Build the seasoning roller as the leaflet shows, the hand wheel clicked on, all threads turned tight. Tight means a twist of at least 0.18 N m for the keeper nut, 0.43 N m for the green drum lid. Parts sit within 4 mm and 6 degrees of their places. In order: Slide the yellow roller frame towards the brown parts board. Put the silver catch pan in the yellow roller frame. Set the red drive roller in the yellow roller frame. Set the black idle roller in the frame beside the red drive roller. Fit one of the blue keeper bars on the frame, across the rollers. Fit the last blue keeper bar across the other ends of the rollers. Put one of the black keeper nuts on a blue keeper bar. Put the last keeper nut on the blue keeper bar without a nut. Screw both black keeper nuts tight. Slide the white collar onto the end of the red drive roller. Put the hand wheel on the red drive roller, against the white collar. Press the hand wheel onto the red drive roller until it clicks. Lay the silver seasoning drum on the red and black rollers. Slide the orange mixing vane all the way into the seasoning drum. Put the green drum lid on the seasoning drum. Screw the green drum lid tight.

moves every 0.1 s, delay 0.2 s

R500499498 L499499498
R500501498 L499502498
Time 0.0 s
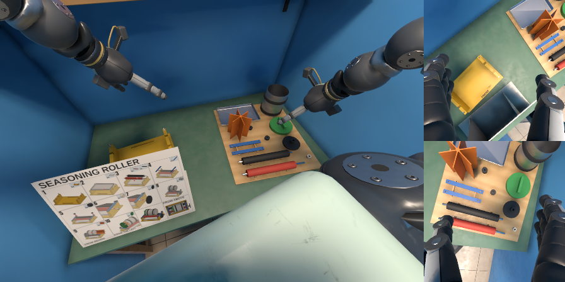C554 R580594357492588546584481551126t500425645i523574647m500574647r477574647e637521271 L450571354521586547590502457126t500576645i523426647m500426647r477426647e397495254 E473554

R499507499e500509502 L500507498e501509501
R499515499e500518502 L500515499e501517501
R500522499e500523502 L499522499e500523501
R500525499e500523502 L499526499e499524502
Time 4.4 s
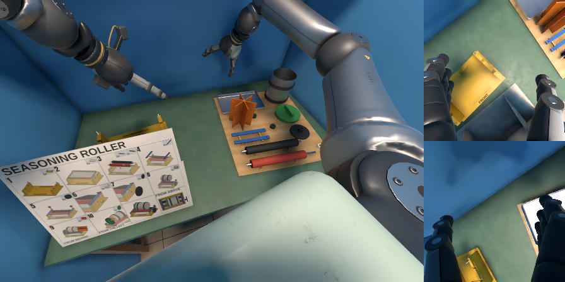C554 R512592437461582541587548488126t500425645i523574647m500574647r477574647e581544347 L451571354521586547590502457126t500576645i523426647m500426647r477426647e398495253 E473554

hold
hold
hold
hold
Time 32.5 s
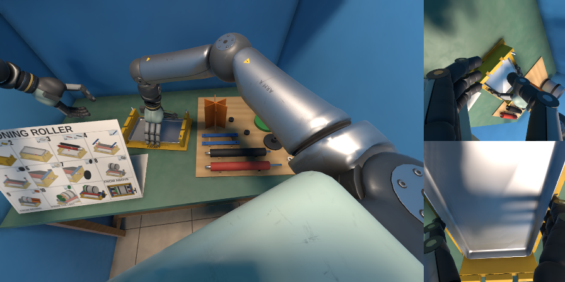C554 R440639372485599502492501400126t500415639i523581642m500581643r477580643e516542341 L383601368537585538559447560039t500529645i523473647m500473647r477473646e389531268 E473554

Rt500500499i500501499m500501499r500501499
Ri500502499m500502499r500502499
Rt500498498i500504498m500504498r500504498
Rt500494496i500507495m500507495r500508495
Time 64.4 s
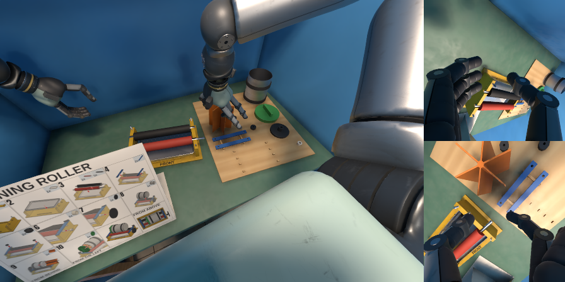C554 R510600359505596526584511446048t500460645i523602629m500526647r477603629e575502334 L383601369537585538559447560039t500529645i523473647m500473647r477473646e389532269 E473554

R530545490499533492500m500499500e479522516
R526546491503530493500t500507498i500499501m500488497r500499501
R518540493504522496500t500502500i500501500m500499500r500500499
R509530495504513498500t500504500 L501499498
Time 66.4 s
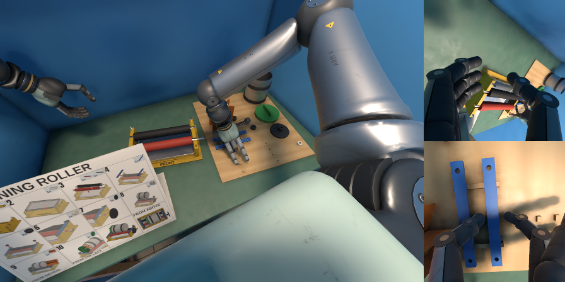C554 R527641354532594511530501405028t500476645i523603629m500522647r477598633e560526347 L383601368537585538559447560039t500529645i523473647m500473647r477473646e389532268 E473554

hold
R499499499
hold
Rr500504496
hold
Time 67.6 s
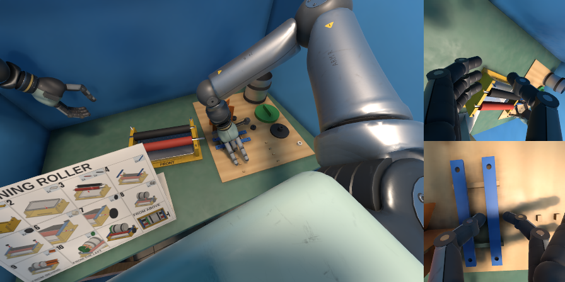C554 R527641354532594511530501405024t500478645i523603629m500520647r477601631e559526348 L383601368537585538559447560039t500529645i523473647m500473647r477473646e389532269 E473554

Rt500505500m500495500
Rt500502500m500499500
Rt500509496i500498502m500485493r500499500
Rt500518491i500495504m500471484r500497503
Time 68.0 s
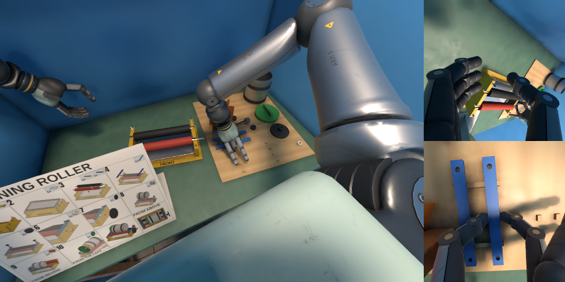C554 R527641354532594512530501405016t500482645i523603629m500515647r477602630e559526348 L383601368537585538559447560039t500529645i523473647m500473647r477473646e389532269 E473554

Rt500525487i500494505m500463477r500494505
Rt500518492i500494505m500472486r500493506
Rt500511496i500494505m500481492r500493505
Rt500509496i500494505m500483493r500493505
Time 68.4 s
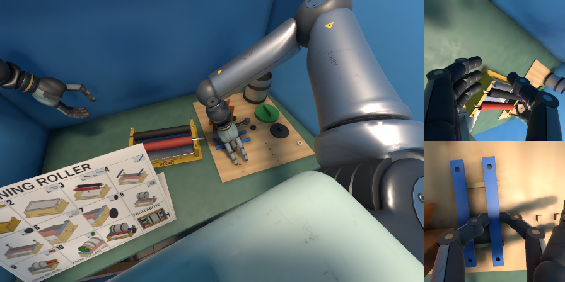C554 R527641354532594511530501405012t500484644i523599632m500513646r477598634e559526348 L383601368537585538559447560039t500529645i523473647m500473647r477473646e389532269 E473554

Ri500493505
hold
R500490499
R500477499t500513495i500497502m500479491e503484495
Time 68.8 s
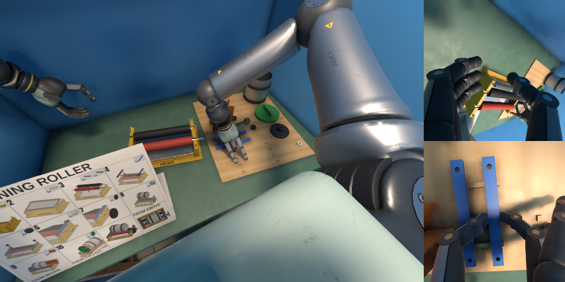C554 R527641354532594511530501405013t500483644i523591639m500514646r477587641e559526348 L383601368537585538559447560039t500529645i523473647m500473647r477473646e389532269 E473554

R496462499500496501500t500511496i500496502m500482492r500501499e506474491
R491450499499489501500t500510496m500483493e508470488
R484444499498483502500e507465484
R478446500497479503500t500512496i500496502m500482492e500459479
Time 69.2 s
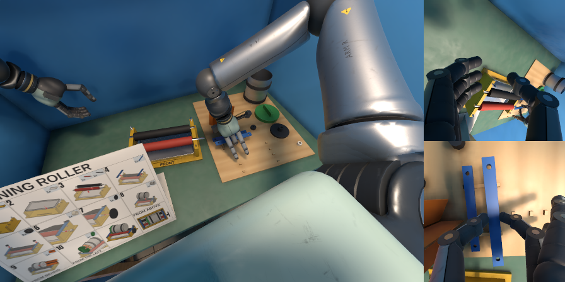C554 R525629354531594513535501406012t500483644i523586641m500513646r477586642e561519345 L383601368537585538559447560039t500529645i523473647m500473647r477473646e389532268 E473554

R472447500498475502500t500510496i500495502m500483493e494459477
R467451500498473502500t500513495m500480491r500505497e492468480
R461458501499469502500t500511496i500496502m500482492
R455468501500464502500t500513495i500496502m500480491
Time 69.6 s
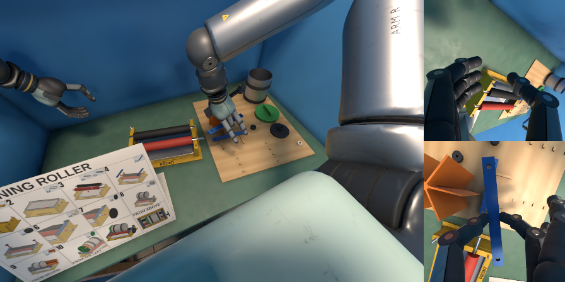C554 R515605354522596519564500423013t500483644i523581644m500514646r477583643e563502337 L383601369537585538559447560039t500529645i523473647m500473647r477473646e389532269 E473554

R451486501501461501500t500515493i500497501m500476488
R451508502503461500500t500518492m500473485
R454526501504461500500t500520491m500469483
R461539501505465500500t500522489m500466480
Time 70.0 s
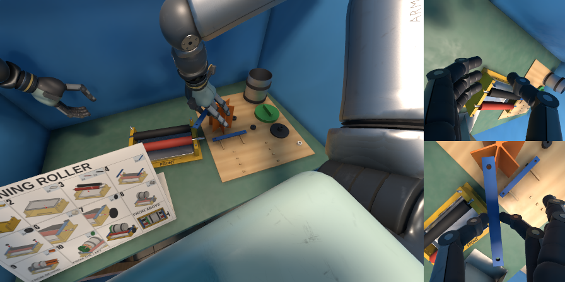C554 R497595355510596527592501461012t500483644i523578645m500513646r477588641e557494332 L383601369537585538559447560039t500529645i523473647m500473647r477473646e389532269 E473554

R473541500505473500500t500523489i500501500m500465479
R485535499504482500500t500523488
R495523499503490500500e493520512
R500509499501496500500
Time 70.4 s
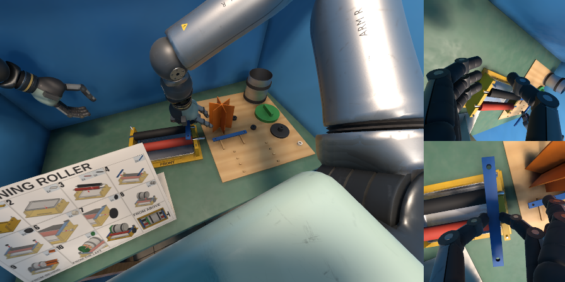C554 R479611356495594535599500514011t500484644i523578645m500513646r477588641e545501336 L383601368537585538559447560039t500529645i523473647m500473647r477473646e389532269 E473554

Rt500520490i500499500m500469482
R501500499t500514494i500498501m500477488r500499500
Rt500509497i500498501m500484493
R505502500
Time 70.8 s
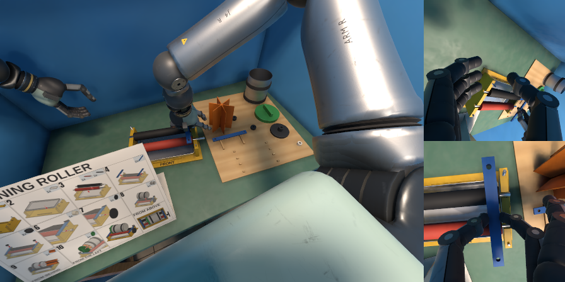C554 R478615356493593536598500520011t500484644i523577645m500513646r477588641e543506338 L383601368537585538559447560039t500529645i523473647m500473647r477473646e389532269 E473554

R510506501i500500499r500503498e507509506
R514509502500501500500i500501499e512516510
R514509503e511516509
R511506501e508511506
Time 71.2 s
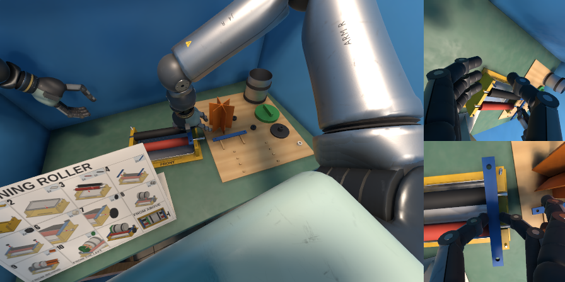C554 R480617356493593536598500520013t500483644i523576646m500513646r477583644e545508340 L383601369537585538559447560039t500529645i523473647m500473647r477473646e389532269 E473554

R505502500
hold
hold
hold
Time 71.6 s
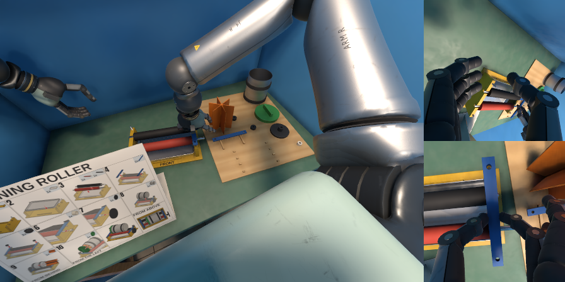C554 R484620357493593536598500519013t500483644i523577645m500513646r477585643e549512342 L383601368537585538559447560039t500529645i523473647m500473647r477473646e389532269 E473554

R501503500500500499500
R502506500
R501508499
R501506499
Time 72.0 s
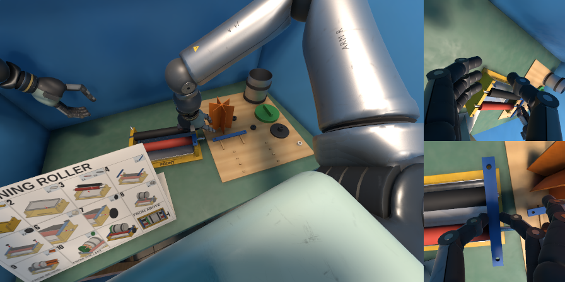C554 R484620357494593536598499519013t500483644i523577645m500513646r477585643e548512342 L383601368537585538559447560039t500529645i523473647m500473647r477473646e389532269 E473554

R501504499
hold
hold
hold
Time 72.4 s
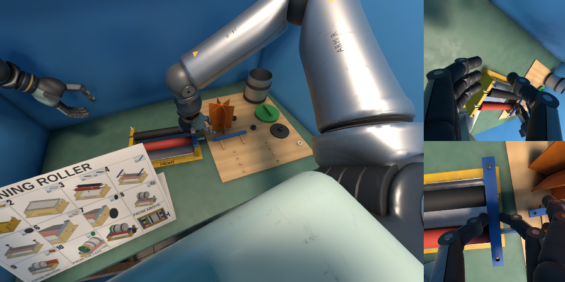C554 R484623357494593536598499519013t500483644i523577645m500513646r477585643e547514343 L383601368537585538559447560039t500529645i523473647m500473647r477473646e389532269 E473554

R501502499
R501505499
R500506499
R500505499e499510504
R500503499
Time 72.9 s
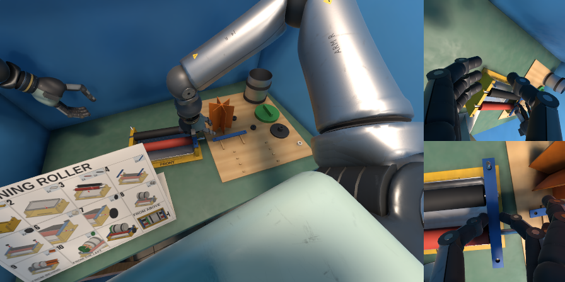C554 R484625357494593536598499519013t500483644i523577645m500513646r477585643e547515343 L383601368537585538559447560039t500529645i523473647m500473647r477473646e389532269 E473554

R501501499
Rt500512495i500501500m500482492
Rt500515494m500478490
Rt500512495m500482492
Rt500504499i500499500m500494498r500501499
Rt500499500m500501500r500501500
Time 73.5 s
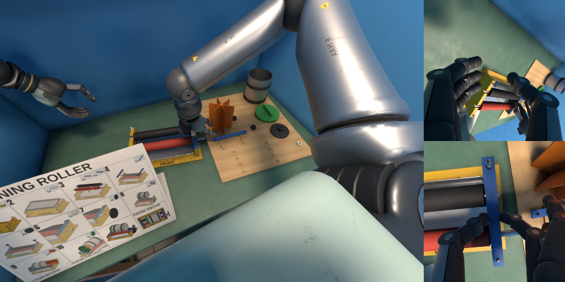C554 R484626357494593536598499519012t500483644i523578645m500513646r477585643e547517344 L383601369537585538559447560039t500529645i523473647m500473647r477473646e389532269 E473554

Rt500499500
Rt500499500r500502499
Rt500499500m500501500
Rt500496500i500503499m500503500r500502499
Rt500492500i500510495m500508500r500507496
Ri500517491m500507500r500507495
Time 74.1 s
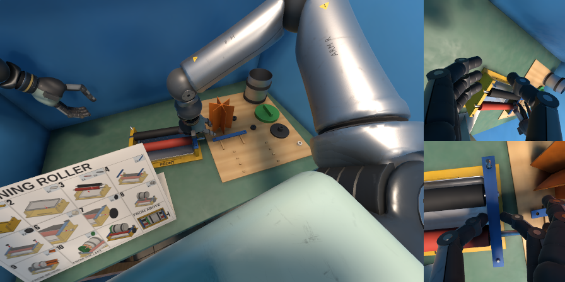C554 R484626357494593536598499519016t500482644i523577645m500516646r477586642e547517344 L383601368537585538559447560039t500529645i523473647m500473647r477473646e389532269 E473554

Rt500496500i500514492r500511492
R501497499t500499500i500515490m500502500r500508494
R501484499
R502469498500501500500i500508494r500505496
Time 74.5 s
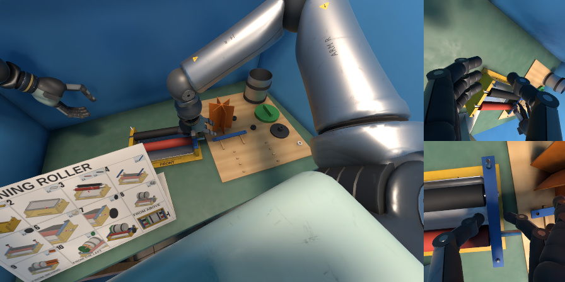C554 R484626357494593536598499519030t500475645i523591638m500523646r477591639e547517344 L383601368537585538559447560039t500529645i523473647m500473647r477473646e389532269 E473554

R510458492498506503500r500506495
R521455484495513506500i500503498r500505495
R533459476493519509500
R543469471491524511500r500502498e559492487
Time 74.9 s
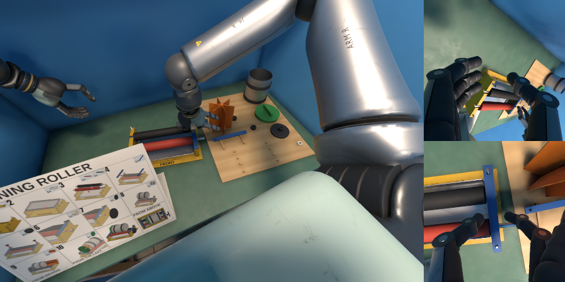C554 R486615356494594535599501515031t500475645i523601630m500523646r477599633e553511342 L383601368537585538559447560039t500529645i523473647m500473647r477473646e389532268 E473554

R550478472488529511500i500501499r500504496
R554486476485533512500r500504496
R551501491484536511500
R545516508482538510500
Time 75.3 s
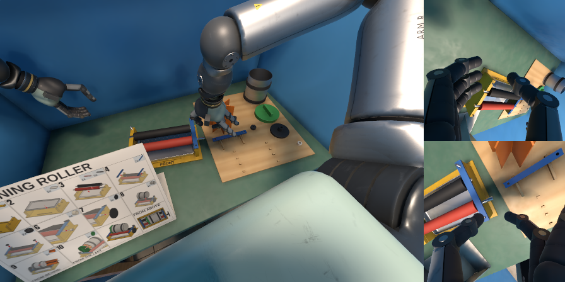C554 R502601345490596525597516480031t500475645i523601631m500523646r477599632e578507337 L383601369537585538559447560039t500529645i523473647m500473647r477473646e389532269 E473554

R534531525482537508500e541539491
R522540536484532506500
R513544540486529504500r500504496
R507543537488525502500e493525513
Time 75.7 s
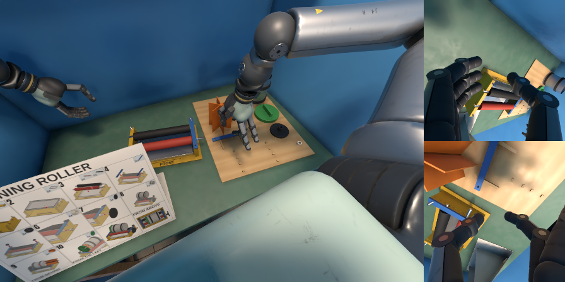C554 R520604345483598509573518434031t500475645i523601631m500523646r477599633e604523331 L382601369537585538559447560039t500529645i523473647m500473647r477473646e388532269 E473554

R504538527491519501500
R502530516494513501500r500504496
R500515506498507500500
R500503500500502500500
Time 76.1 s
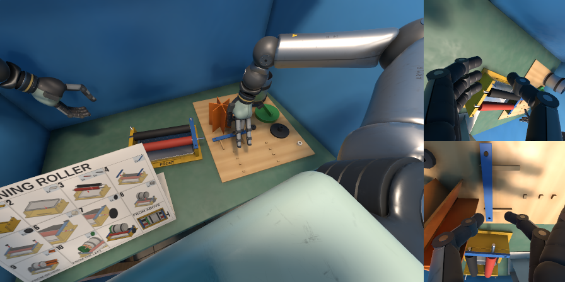C554 R525625363479598495536503407031t500475645i523601631m500523646r477598633e604534334 L383601368537585538559447560039t500529645i523473647m500473647r477473646e389532268 E473554

Rr500504496
hold
hold
hold
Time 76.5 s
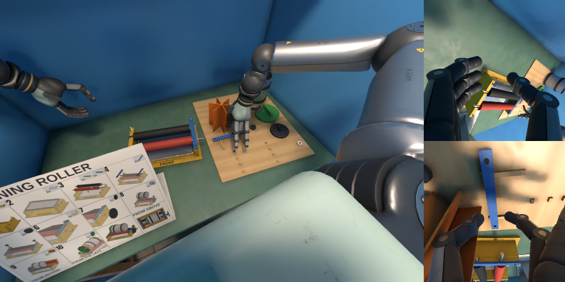C554 R526629365478597494530501405031t500475645i523601631m500523646r477598633e603535335 L383601368537585538559447560039t500529645i523473647m500473647r477473646e389532269 E473554

R499499499r500504496
hold
hold
hold
R499511499t500501500m500498500r500505496
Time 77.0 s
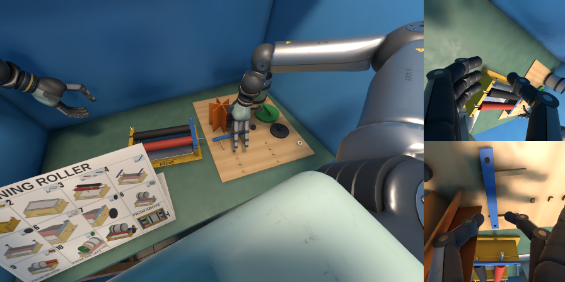C554 R525629365478597494530501405031t500475645i523601631m500523646r477598633e603535335 L383601369537585538559447560039t500529645i523473647m500473647r477473646e389532269 E473554

R499523498t500506499i500499500m500490498r500503497
R499526498t500501500i500501499m500498500r500505496
R499521499i500503497m500502500e496514505
R500512499i500503498m500505501r500503497e498512503
Ri500504496r500503497
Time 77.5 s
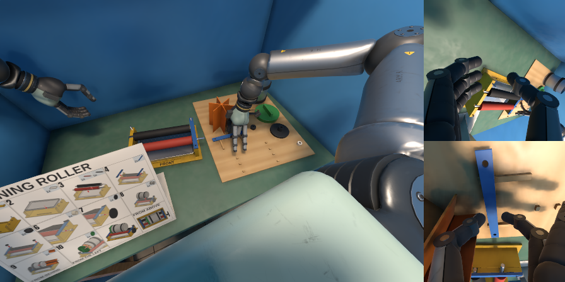C554 R525637365479597494530501405023t500478644i523599633m500518646r477599633e601538337 L383601369537585538559447560039t500529645i523473647m500473647r477473646e389532269 E473554

R500499499i500503497r500503497
Ri500502498
Rt500501500m500499500r500503497
Rt500504500m500495500
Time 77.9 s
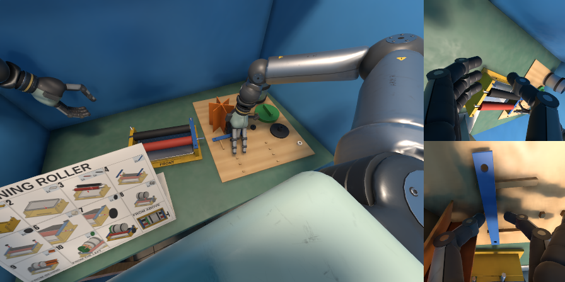C554 R525640365478597494530501405028t500477644i523602630m500522646r477599632e601541337 L383601369537585538559447560039t500529645i523473647m500473647r477473646e389532269 E473554

hold
Rm500495500
Rt500504500m500495500
Rm500495500
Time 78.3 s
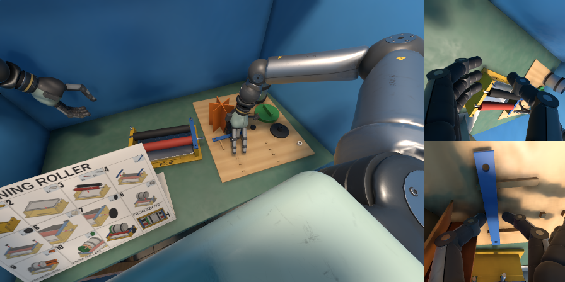C554 R525640365478597494530501405022t500479644i523603629m500519646r477599633e601541337 L383601369537585538559447560039t500529645i523473647m500473647r477473646e389532269 E473554

Rt500504500m500495500
Rt500501500m500499500
Rt500508497i500497502m500486494r500503498
Rt500517493i500494505m500473486r500499500
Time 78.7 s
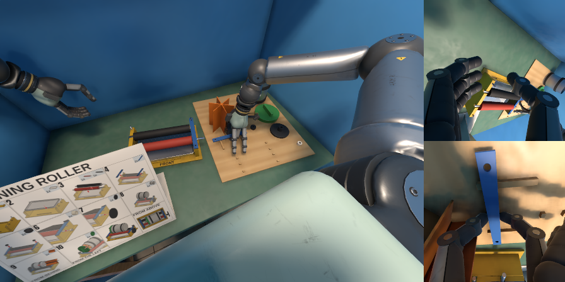C554 R525640365478597494530501405016t500482645i523603629m500515647r477599633e601541337 L383601369537585538559447560039t500529645i523473647m500473647r477473646e389532269 E473554

Rt500524488i500494505m500464478r500496503
Rt500524488i500494505m500466479r500494505
Rt500519491i500494505m500472485r500494505
Rt500513495i500493505m500481491r500493505
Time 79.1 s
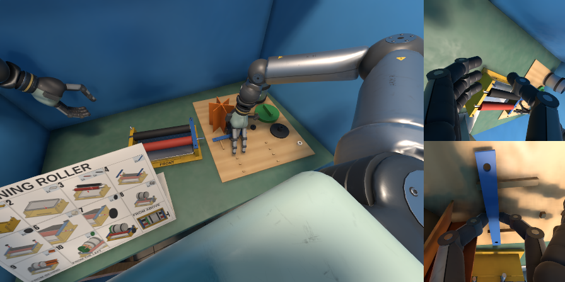C554 R525641365478597494530501405012t500483644i523597633m500512646r477597634e601541337 L383601369537585538559447560039t500529645i523473647m500473647r477473646e389532269 E473554

Rt500510496i500493504m500484493r500493505
R500497499i500493504
R500485499i500493504r500496503
R500473496500503500500i500493504r500499500
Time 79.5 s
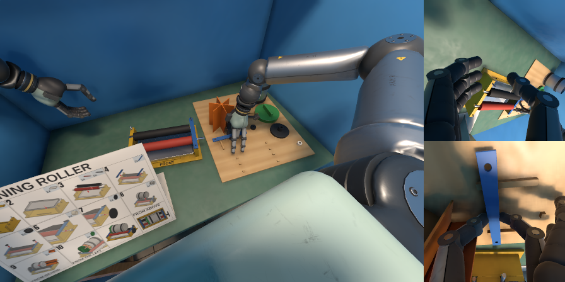C554 R525641365478597494530501405012t500483644i523589639m500513646r477590639e601541337 L383601369537585538559447560039t500529645i523473647m500473647r477473646e389532269 E473554

R500468481499515498500t500511496i500493504
R499469466497529496500i500493503
R489469465495537495500t500512496m500481492
R476468471493542495500t500516494m500476489r500505497e481480510
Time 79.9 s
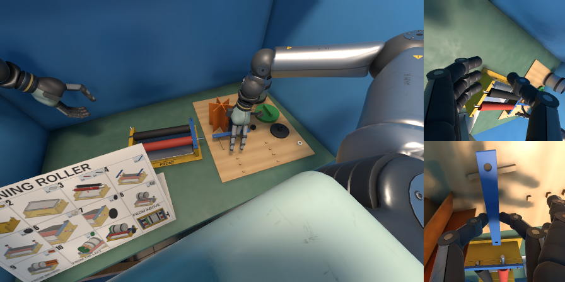C554 R525630360479598496515499401012t500483644i523582643m500513646r477585643e605539335 L383601368537585538559447560039t500529645i523473647m500473647r477473646e389532268 E473554

R461471482493541496500t500519492m500473486
R451473491493538496500t500521490m500469483
R446477497493532497500t500523489m500466480
R442480499494528498500t500524488m500465478
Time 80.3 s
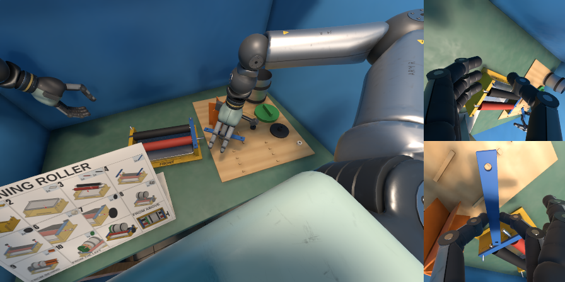C554 R513617350484599498457491410012t500484644i523577645m500513646r477587641e598532338 L382600369537585538559447560039t500529645i523473647m500473647r477473646e389532269 E473554

R443486501496524499500e441483513
R443489502498521499500e439479507
R443493502499518499500e439486504
R442496502500516500500e440496502
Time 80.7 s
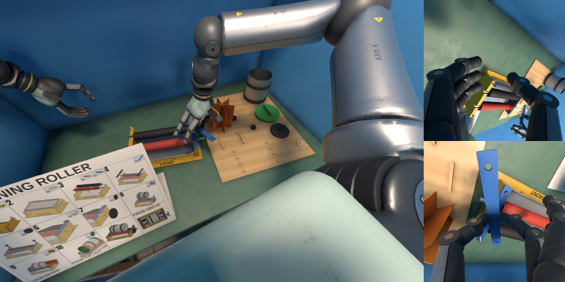C554 R488610349486599497424487436011t500484644i523577645m500513646r477589640e573524345 L383601368537585538559447560039t500529645i523473647m500473647r477473646e389532269 E473554

R442500501502514500500e439501499
R443503498503513499500e438502494
R442505496505512499500
R442508494507512499500
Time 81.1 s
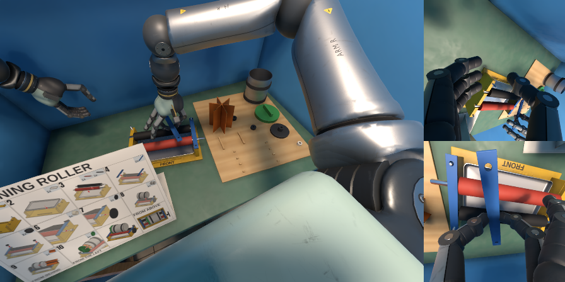C554 R466609350487599500413488453011t500484644i523577645m500513646r477589640e547520346 L383601368537585538559447560039t500529645i523473647m500473647r477473646e389532269 E473554

R444510491509511499500
R448510489510510499500
R458509490509508499500e446502468
R469507492508506499500e458499469
